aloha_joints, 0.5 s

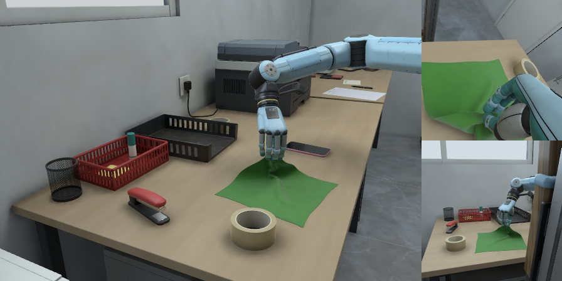R joints 43 91 83 103 -57 69 -72, 706 64 82, -1 0 -100, -54 84 0, 0, tips 16 44 122, 21 57 124, 4 57 125, -13 54 122, -28 56 110. Torso joints 637. Camera 422 1000 483, 44 -83 -35, -89 -46 -2
[0.758, 1.587, 1.446, 1.790, -0.998, 1.207, -1.259, 0.00, 0.016, 0.044, 0.122, 0.021, 0.057, 0.124, 0.004, 0.057, 0.125, -0.013, 0.054, 0.122, -0.028, 0.056, 0.110, 0.637]

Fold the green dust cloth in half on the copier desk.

[0.587, 1.313, 1.430, 1.959, -1.121, 1.023, -0.674, 0.00, 0.016, 0.050, 0.120, 0.021, 0.051, 0.123, 0.004, 0.053, 0.124, -0.013, 0.053, 0.122, -0.027, 0.054, 0.110, 0.637]
